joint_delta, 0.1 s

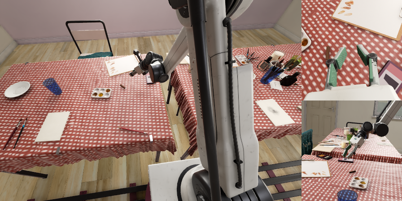R joints -9 42 150 31 56 -48, 744 227 76, 47 52 -71, 74 -67 0, 28. Torso joints 253. Camera 53 190 670, 59 -8 -80, -13 -99 0

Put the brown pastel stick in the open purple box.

R441483573464433590500
